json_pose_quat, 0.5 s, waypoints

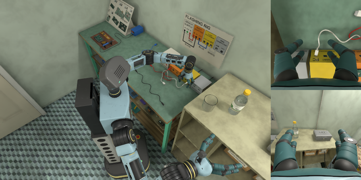R 456 -411 471, 96 28 -7, 29 -94 18, 112, tips 19 -66 131, 19 66 131, -19 66 131, -19 -66 131. L 568 249 75, -2 -1 -100, -51 86 0, 63, tips 19 38 131, 19 -41 131, -19 -42 131, -19 42 131. Base. Camera 153 -582 1157, 1 61 -80, 99 -12 -7
{"right": {"position": [0.456, -0.411, 0.471], "rotation": [0.037, -0.712, -0.168, -0.680], "gripper": 0.112, "thumb": [0.019, -0.066, 0.131], "index": [0.019, 0.066, 0.131], "middle": [-0.019, 0.066, 0.131], "ring": [-0.019, -0.066, 0.131]}, "left": {"position": [0.568, 0.249, 0.075], "rotation": [0.010, 0.262, -0.965, 0.003], "gripper": 0.063, "thumb": [0.019, 0.038, 0.131], "index": [0.019, -0.041, 0.131], "middle": [-0.019, -0.042, 0.131], "ring": [-0.019, 0.042, 0.131]}, "base": [0.000, 0.000, 0.000]}

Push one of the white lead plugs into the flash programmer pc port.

{"right": {"rotation": [0.036, -0.712, -0.168, -0.681]}, "left": {"position": [0.574, 0.252, 0.068], "rotation": [0.003, 0.262, -0.965, 0.004], "gripper": 0.034, "thumb": [0.019, 0.023, 0.131], "index": [0.019, -0.026, 0.131], "middle": [-0.019, -0.026, 0.131], "ring": [-0.019, 0.025, 0.131]}}
